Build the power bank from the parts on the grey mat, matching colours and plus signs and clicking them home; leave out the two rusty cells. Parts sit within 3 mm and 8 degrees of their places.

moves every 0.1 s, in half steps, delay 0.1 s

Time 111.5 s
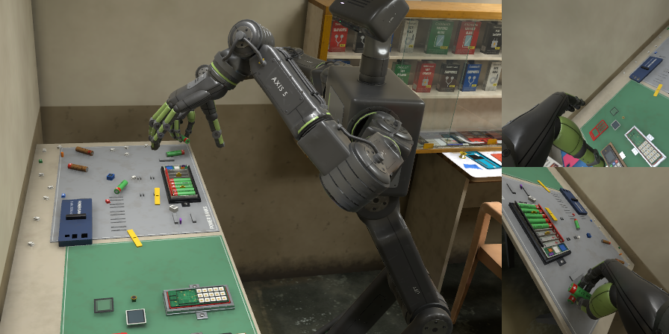C526 R452696706501600499423500437013t515531624i524559626m506559625r490542556l478542551e541626711 L477611500501600500600499507096t515512623i521394624m504394625r487393622l472396602e550604455

hold
hold
Rt501517495i498489496
hold
R502498500500502500500
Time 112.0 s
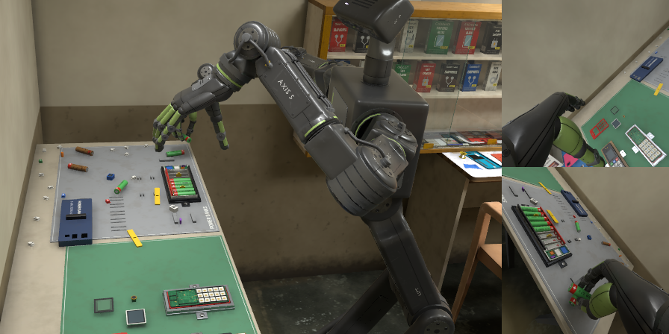C526 R453694705500600500423500437013t515531624i524559626m506559625r490542556l478542551e541626710 L479611497500600501600500507096t515512623i521394624m504394625r487393622l472396602e550604455

R498494492500510500500
R492494483500520500500
R488496472500534500500
R484498465502544500500
R483496461502548502500
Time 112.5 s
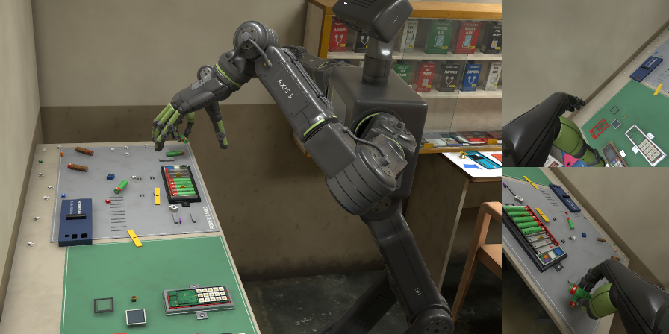C526 R451694702501600500414501449013t514531624i524558626m506559625r490542556l478542551e542625711 L479611498500600501600500507096t515512623i521394624m504394625r487393622l472396602e550604455

R487496460500550502500
R489496459498552502500
R493496459498552500500
R495496458500550500500
R495498458500552500500
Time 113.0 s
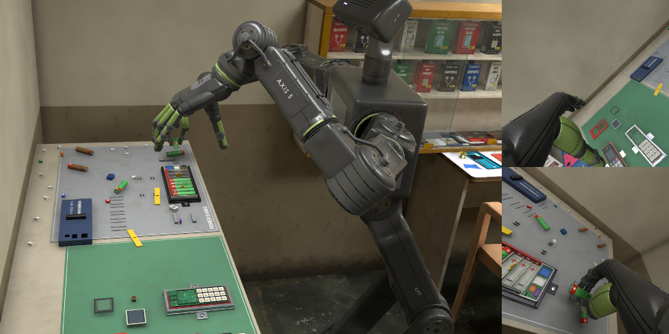C526 R447694691501600499400500493013t514531624i524558626m506559625r490542556l478542551e542624711 L479611498500600501600500507096t515512623i521394624m504394625r487393622l472396602e550604455

R497498449500560500500
R503496440502570502500
R508496433502576502500
R515496429500580502500e425512455
R523496427500580500500
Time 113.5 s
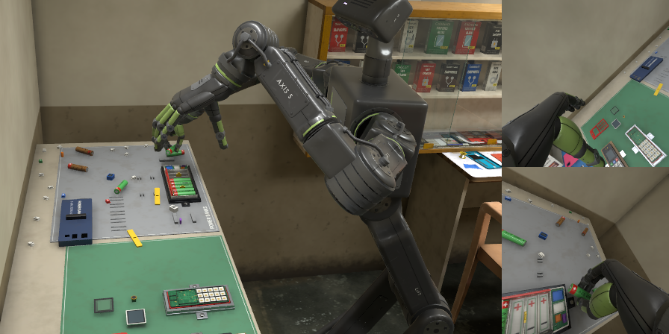C526 R447694677500600500413500549013t514531624i524558626m506559625r490542556l478542551e532626706 L479611498500600501600500507096t515512623i521394624m504394625r487393622l472396602e550604455

R527496428500578500500
R531502436500570498500
R529504445500558498500
R527516457502544498500
R522528471500530498500e472518465
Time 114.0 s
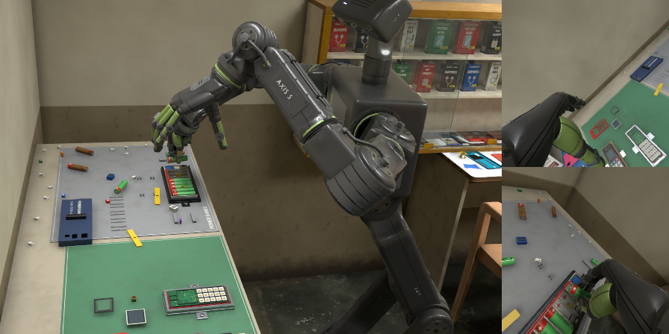C526 R454694659499600500461500592013t514531624i524558626m506559625r490542556l478542551e514631692 L479611497500600501600500507096t515512623i521394624m504394625r487393622l472396602e551604455

R515530484500516498500
R507522496500506500500t503517494
R502512500
hold
R502498502
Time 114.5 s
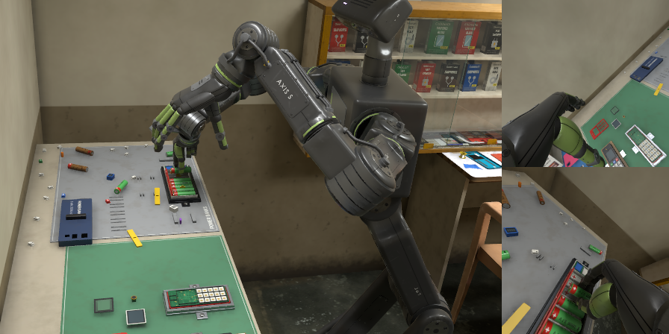C526 R456701655500600500475500597013t514531624i524558626m506559625r490542556l478542551e511635687 L479611497500600501600500507096t515512623i521394624m504394625r487393622l472396602e551604455

hold
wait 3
R503498503
hold
hold
R498504498500506498500
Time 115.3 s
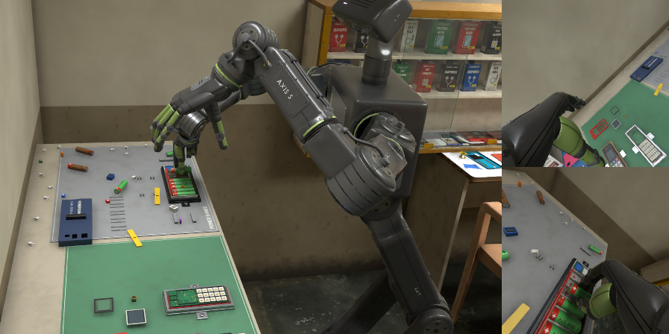C526 R457701655500600500475500597013t514531624i524558626m506559625r490542556l478542551e511635688 L479611497500600501600500507096t515512623i521394624m504394625r487393622l472396602e551604455

R493512497499510496500
R495514497
R500512500
R502506502
hold
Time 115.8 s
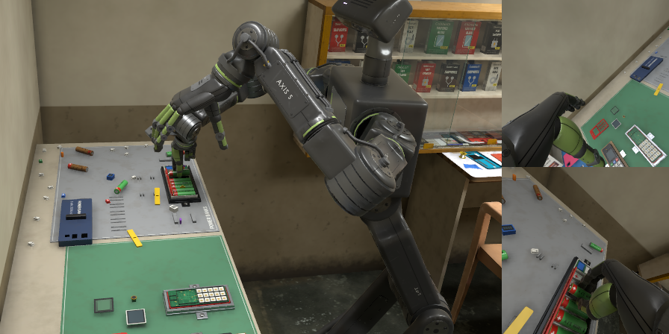C526 R455703655501600500479500598012t514531624i524558626m506559624r490542556l478542551e509636686 L479611497500600501600500507096t515512623i521394624m504394625r487393622l472396602e551604455

R502506500500500500500
Rt502513496i499493497m500495498
R502508500t501505499i500498499m500498500
Rt500499500i500501500m500501500
Rt500497500i500503500m500504501
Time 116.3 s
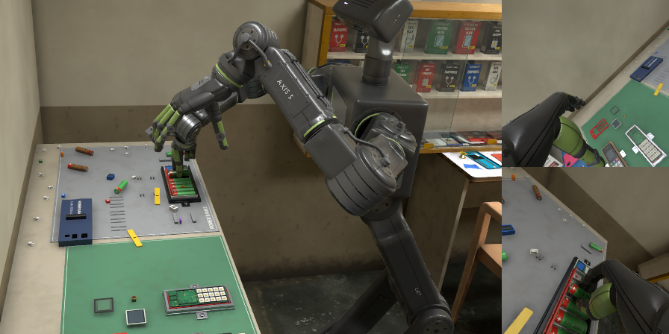C526 R455704655501600500480500598013t515530624i524559625m506558624r490542556l478542551e509636685 L479611497500600501600500507096t515512623i521394624m504394625r487393622l472396602e550604455

Rt500496500i500504500m500505501
hold
hold
Rt500495501m500503501
Rt501494501m500501500
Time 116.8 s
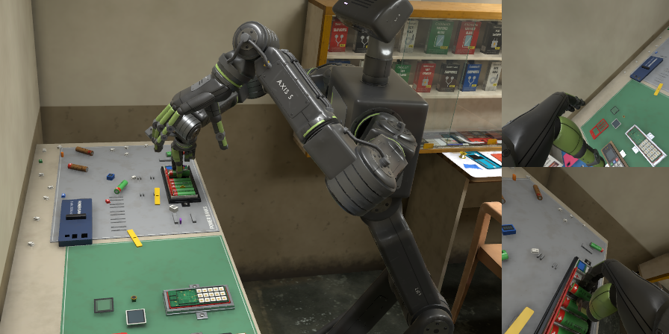C526 R455704655501600500480500598018t514530623i524563626m506563625r490542556l478542551e509636685 L479611497500600501600500507096t515512623i521394624m504394625r487393622l472396602e550604455

Rt501493501
Rt501492502
R504496499t501492502
R504486499498500498500t501491502
R505480493483496498500t501491502
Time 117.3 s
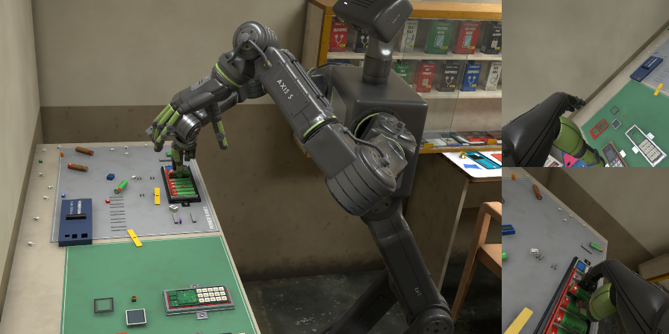C526 R455703655502600500480501598021t515527624i524563626m506564625r490542556l478542551e509636685 L479611497500600501600500507096t515512623i521394624m504394625r487393622l472396602e550604455

R506480490468494495500t500499500i500503500m500501500r500499502l500499501
R508484490459494493500t500505500r500499504l501498503
R508490492461496492500t500506500m501502501l501498506
R505502495476498495500t500505500r500499506
R503512497
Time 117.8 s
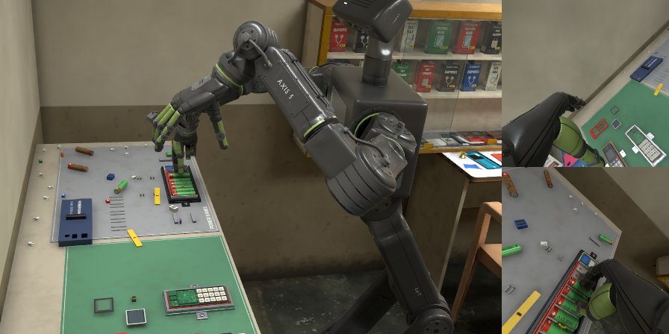C526 R457700651508596471477530593024t515526625i524566626m506565625r490541560l479539556e515634692 L479611497500600501600500507096t515512623i521394624m504394625r487393622l472396602e551604455

R503518497498500500500r500499505l500500502e497504497
R503522495r500500502l500500502e497504497
R505524497e497504497
R505524497e497508495
Ri500505502m500503501
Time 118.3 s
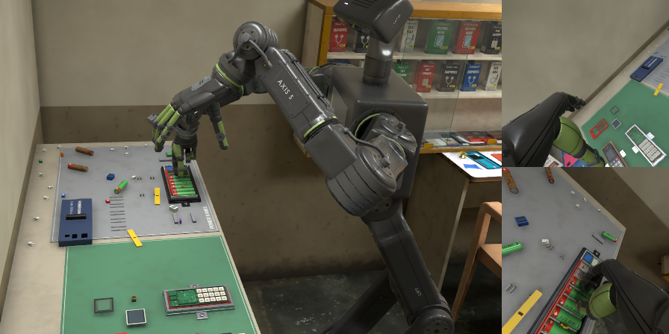C526 R457702651507595470477531592019t515528625i523562624m506563624r490540565l479539559e516635693 L479611497500600501600500507096t515512623i521394624m504394625r487393622l472396602e550604455

R505522495i501506502m500505502
Ri501507502
Ri501508502m500506502
R505518495i501509503m500507503
R505496495i502510503
R503474495500496498500t500497500i502513503m501510503r500500501
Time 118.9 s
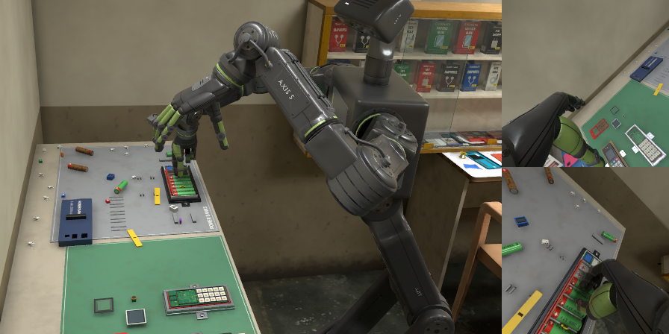C526 R457702650507595470477530592020t515528625i523563625m506564625r490540565l479539559e515635692 L479611497500600501600500507096t515512623i521394624m504394625r487393622l472396602e550604455

R491466496502490500500i502511502m501508501
R476466491504478501500i500502500m500501499
R453478484509462504500i499495499m500497499
R433490476512450508500m500496499
R422498470514442509500i499496499
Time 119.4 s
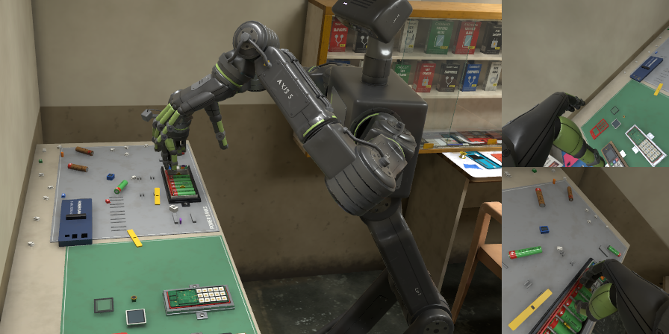C526 R449696648511597477457526586030t515525625i524571626m506570626r490540566l479539559e512633690 L479611497500600501600500507096t515512623i521394624m504394625r487393622l472396602e551604455

R415498469515436511500e466494458
R412496470514432515500e471490463
R414496472512434518500
R421498474510438518500
R429500477506442517500
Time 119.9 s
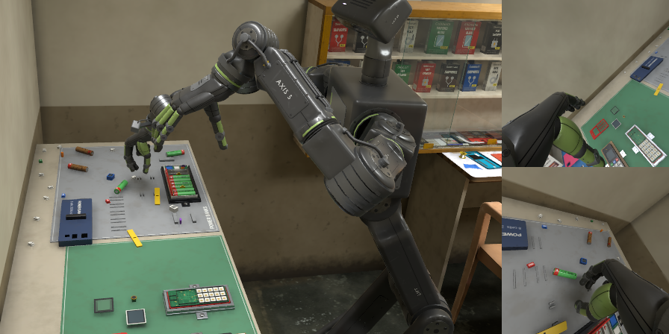C526 R426696640508600496413509548028t515525625i523568626m506569626r490540566l479539559e504631679 L479611497500600501600500507096t515512623i521394624m504394625r487393622l472396602e551604455

R447512483503456514500
R465520489502472510500
R485516495501486506500
hold
hold
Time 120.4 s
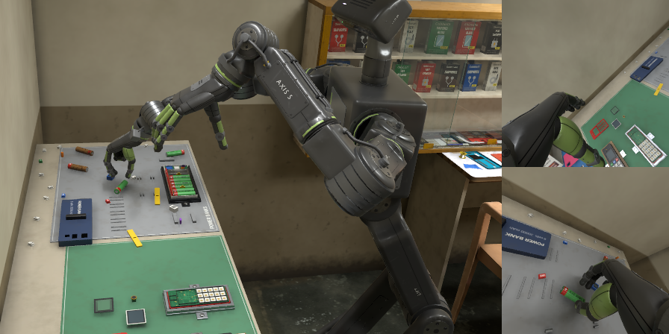C526 R415699637500600500402500521028t515525625i523568626m507569626r490540566l479539559e501634675 L479611497500600501600500507096t515512623i521394624m504394625r487393622l472396602e551604455

R502498502
R502498498
R499502484498496500500
R496506474498494500500
R498512480
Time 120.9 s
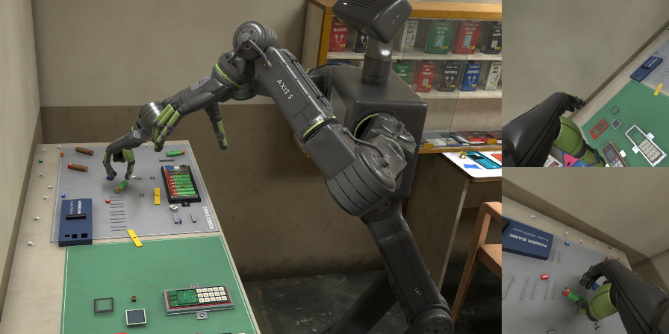C526 R414700634500600499402500519028t515525625i523568626m507569626r490540566l479539559e501635674 L479611497500600501600500507096t515512623i521394624m504394625r487393622l472396602e551604455

R501518494
R502528502
R502534502
R502528502e497508488
R502518502
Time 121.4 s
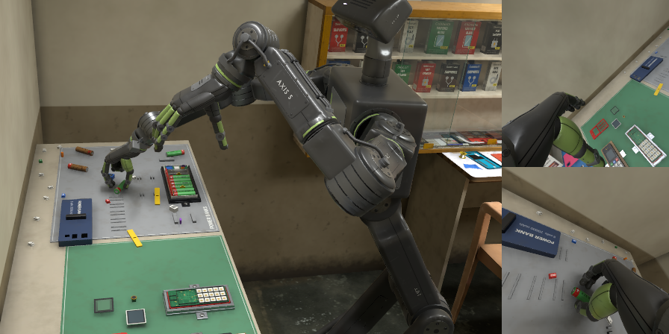C526 R414707632500600499402500518028t515525625i523568626m507569626r490540566l479539559e500638671 L479611497500600501600500507096t515512623i521394624m504394625r487393622l472396602e551604455

R502508502
Rt500506500i500494500m500494500
R502500502
Rt500506500i500494500m500494500
Rt500506500i500494500m500494500
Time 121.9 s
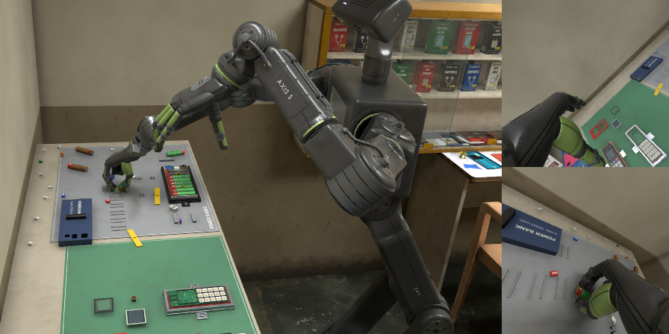C526 R414709633500600499402500519019t515529625i523563626m506563626r490540566l479539559e500639670 L479611497500600501600500507096t515512623i521394624m504394625r487393622l472396602e551604455

Rt500506500i500494500m500494500
Rt500503499i500498499m500499499
Rt501509497i499496498m499497498r500500499
Rt501516494i499494497m499494496r500500497l500500497
Rt502520493i499491497m499492496l501500497
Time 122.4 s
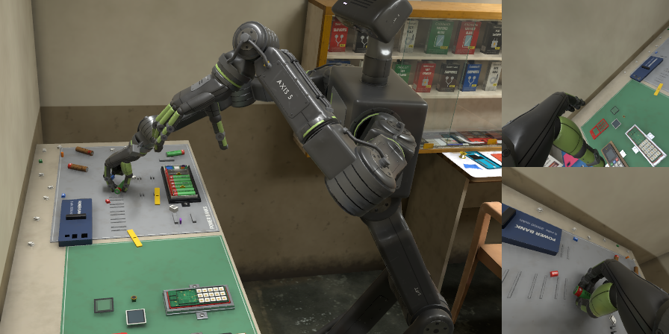C526 R414709632500600499402500519014t515531625i524560625m506561625r490540566l479539559e500639670 L479611497500600501600500507096t515512623i521394624m504394625r487393622l472396602e551604455

R502498502r500500497
Rt502518494m500492497r500500497l501501498
Ri498491497l500500498
Rr500500497l500500498
R502494502r500500497l500500498
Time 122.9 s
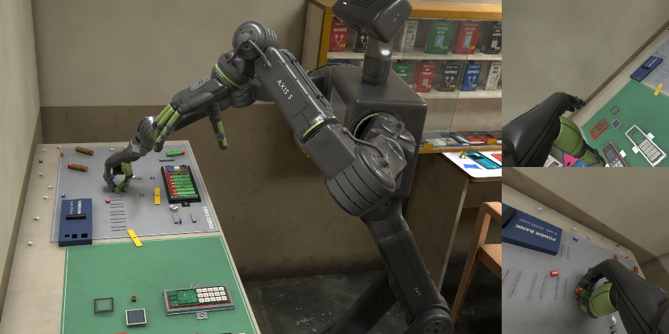C526 R414709632500600499402500519013t515532624i524560625m506560625r490540561l479540555e500639670 L479611497500600501600500507096t515512623i521394624m504394625r487393622l472396602e551604455

R502478502
R502458502500502500500r500501498l500501498
R514442509500510500500
R527438521500522500500
R546456533500538500500r499501498l500501499
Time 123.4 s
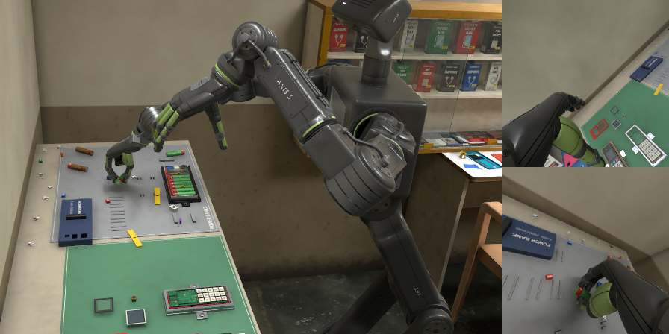C526 R416700634500600499403500524013t515532624i524560625m506560625r491541558l479541552e501636673 L479611497500600501600500507096t515512623i521394624m504394625r487393622l472396602e551604455

R562480542500550500500
R574494549500560500500e517496529
R579500554500566500500r500502499e516494527
R580500556500570498500e518500525
R582500556500570498500
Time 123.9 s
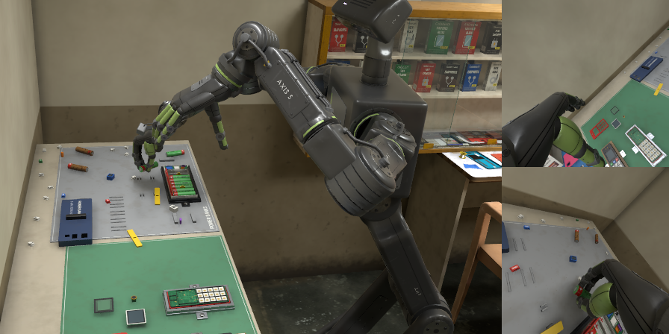C526 R433696646499600499428500569013t515532624i524560625m506560625r490543556l478542551e506632682 L479611497500600501600500507096t515512623i521394624m504394625r487393622l472396602e551604455

R577500553502564498500
R570502548502558498500
R555510537500546498500
R536518525500530498500
R519520512502516498500
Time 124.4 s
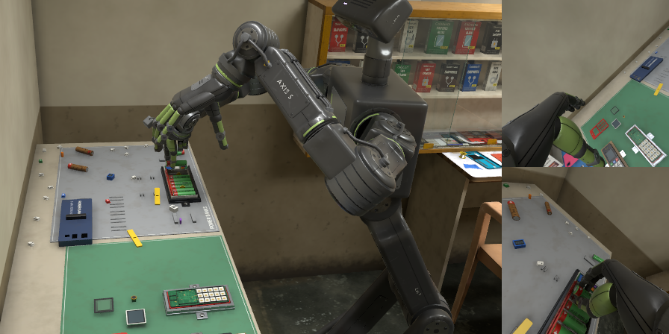C526 R451698658499600499471500596013t515532624i524560625m506560625r490543556l478542551e511635688 L479611497500600501600500507096t515512623i521394624m504394625r487393622l472396602e551604455

R507516503
R504510499
hold
hold
hold
R498504500
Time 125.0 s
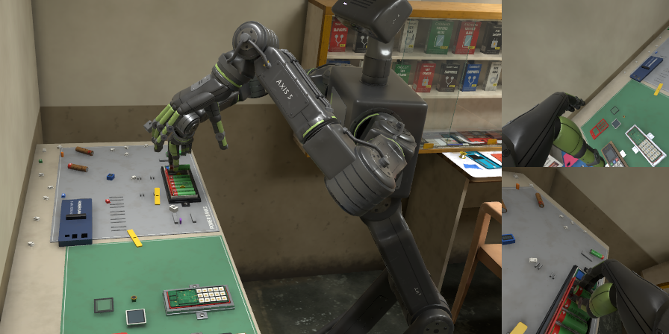C526 R452701659500600500475500597013t515532624i524560625m506560625r490543556l478542551e511637688 L479611497500600501600500507096t515512623i521394624m504394625r487393622l472396602e551604455

R493510497
R495514497
R500514498498500500500
R502510500
R504508501
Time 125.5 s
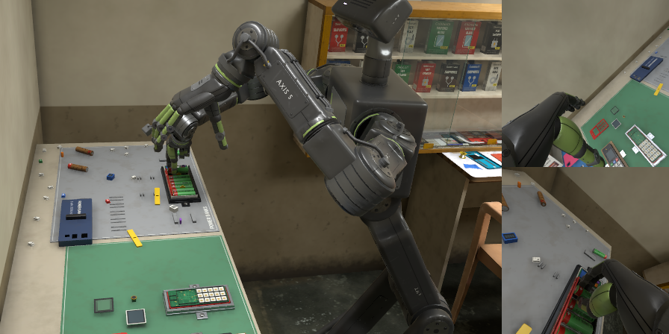C526 R451704658499600499476500597012t515533624i524560625m506561626r490543556l478542551e511638687 L479611497500600501600500507096t515512623i521394624m504394625r487393622l472396602e551604455

hold
R502510502t501512497i499492498m499493497 L500498502
Rt500504499i500497499m500497499
Rt500499500i500501500m500501500
Rt500496500i500503500m500503500
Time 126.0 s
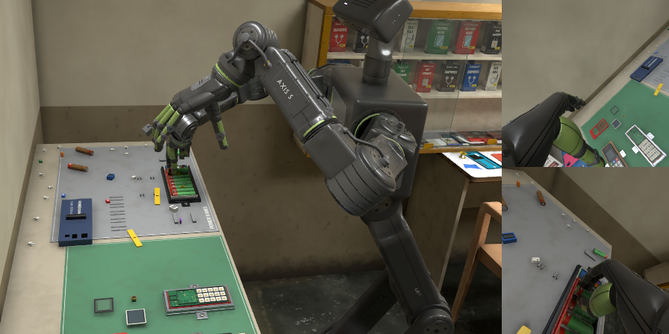C526 R451704659499600499476501597013t514533624i524561626m506562626r490543556l478542551e511638687 L479611497500600501600500507096t515512623i521394624m504394625r487393622l472396602e550604455

R503506497i500503500
Rm500501499
Rt500495501
Rt501494501
Rt501493502
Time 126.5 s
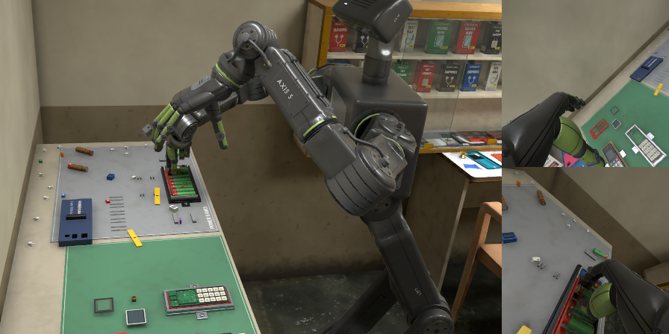C526 R451705659499600499476501597016t514533623i524565626m506565625r490543556l478542551e511639687 L479611497500600501600500507096t515512623i521394624m504394625r487393622l472396602e550604455

R505496497t501492502
R505486497498500498500e498488502
R511478494483500496500t500491501
R517476494468498493500t499492501
R521482495461498490500t499500500r500498504l501498502
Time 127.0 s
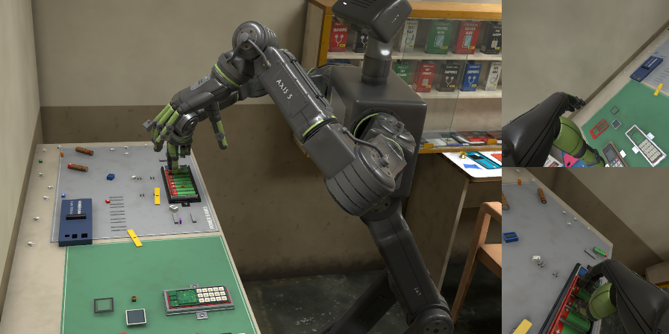C526 R452702658502600491476509597024t515526625i524565626m506565625r490543556l478542551e512637688 L479611497500600501600500507096t515512623i521394624m504394625r487393622l472396602e551604455

R522490497463498490500t500504500l501497503
R514500499476500495500r500498507l500498505
R506512499491500498500
R502518498r500499504l500500502
R503524495i500502500r500500502l501500502
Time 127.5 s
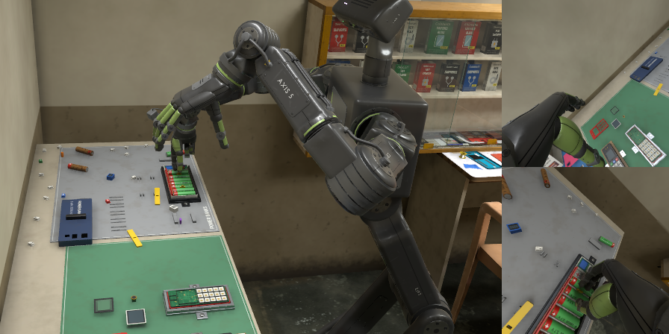C526 R455701656507595470476531592020t515528625i524562625m506565625r490541563l478539556e518636695 L479611498500600501600500507096t515512623i521394624m504394625r487393622l472396602e551604455

R503524495
R503522497i500505501
R505520497i500506502m500504503l500500501
R505520497i500508502m500505503
Ri501509503m501506504
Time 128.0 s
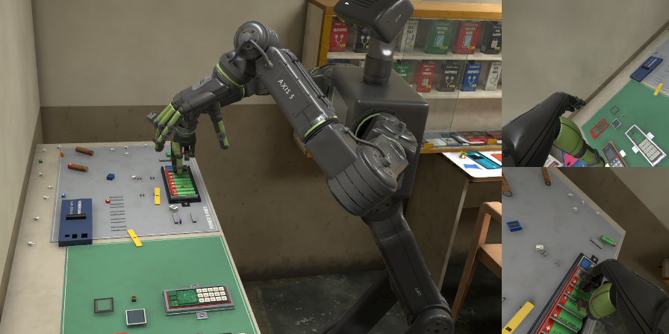C526 R455703656507595470476530592017t515529625i523560624m506561623r490541565l479539558e518637694 L479611497500600501600500507096t515512623i521394624m504394625r487393622l472396602e550604455

Ri501510503m501507504
R505516497i501511503m501508504
R505496497i501512502m501509504
R504474501t500497500i501516502m501512504
R499464523502498502500i501514501m501510502r500500501l500500501
R496464546507494503500i500503500m500502499e512474518
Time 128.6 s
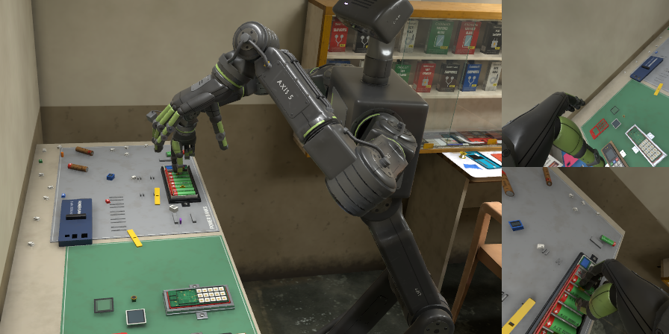C526 R455701655508595470476531592027t515528625i524571626m507570627r490541565l479539558e518636694 L479611497500600501600500507096t515512623i521394624m504394625r487393622l472396602e550604455

R492478577513488503500i500494499m500496498
R485490601518484506500i500492499
R480498615520482508500
R479500619521482510500
R481498619521484510500
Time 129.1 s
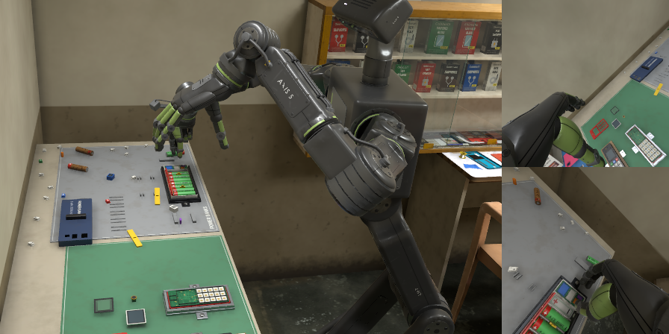C526 R452696678506598483464518592028t515526625i524569625m507569626r490541565l478539559e524631701 L479611497500600501600500507096t515512623i521394624m504394625r487393622l472396602e550604455

R485500610519484510500
R488510585516486509500e519494512
R492520557511492506500
R496514528
R502504508502498502500
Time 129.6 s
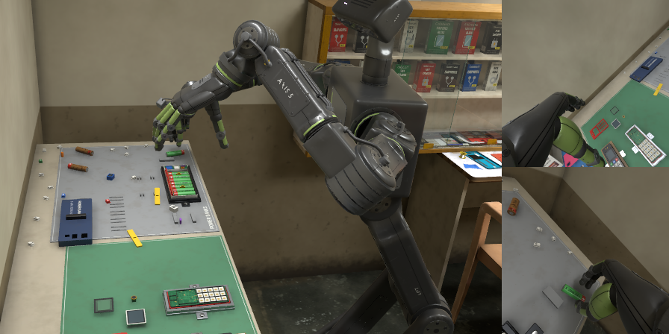C526 R447699704500600499452501588028t515526625i524569625m507569626r490541565l478539559e531630705 L479611498500600501600500507096t515512623i521394624m504394625r487393622l472396602e550604455

hold
hold
hold
hold
R502498498
R501498496
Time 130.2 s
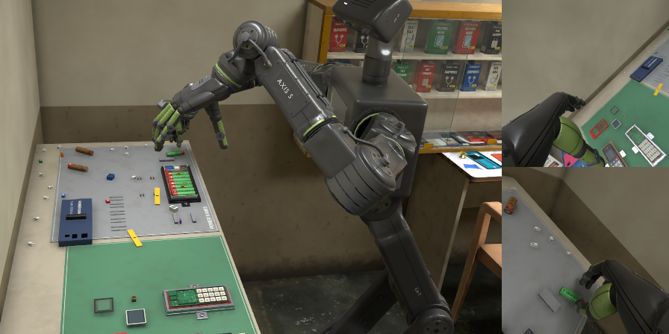C526 R447700705500600500451500587028t515526625i524569625m507569626r490541565l478539559e531630705 L479611498500600501600500507096t515512623i521394624m504394625r487393622l472396602e551604455

hold
hold
hold
R500510498
R497524497500498500500
R499532496
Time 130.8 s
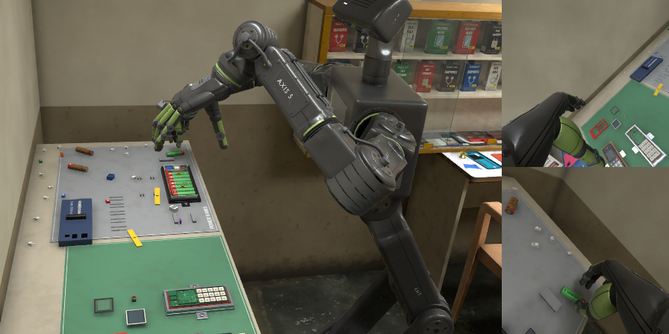C526 R447701705500600500451500587028t515526625i524569625m507569626r490541565l478539559e531631705 L479611498500600501600500507096t515512623i521394624m504394625r487393622l472396602e551604455

R502532498
R502526498
R502518500
R502510500
Rt500505500i500495500m499494500
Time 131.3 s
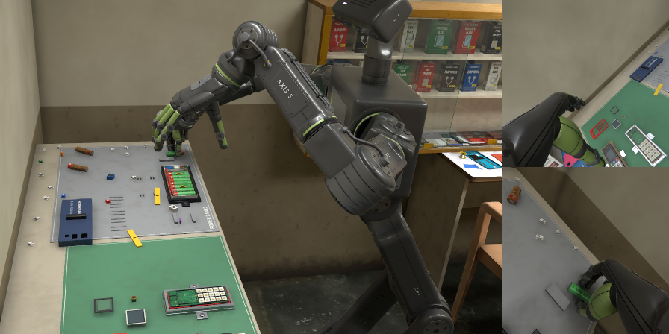C526 R446709704500600500450500587028t515526625i524569625m507569626r490541565l478539559e529634704 L479611498500600501600500507096t515512623i521394624m504394625r487393622l472396602e551604455

hold
R502498500t500505500i500495500m500494500
Rt500505500i500495500m500494500
Rt500505500i500495500m500494500
Rt500500499i500494500m500499500
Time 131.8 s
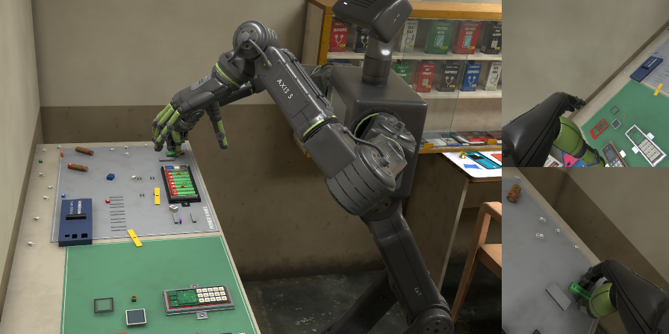C526 R446709704500600500450500587016t515531625i524563626m506562626r490541565l478539559e529634703 L479611498500600501600500507096t515512623i521394624m504394625r487393622l472396602e551604455

Rt500507498i499497499m500496498
Rt501514496i498495498m500494497r500500497l501501498
Rt502520494i498494497m499491496
Ri499493497r500500497l501501497
Ri499491497m499490496r500500497
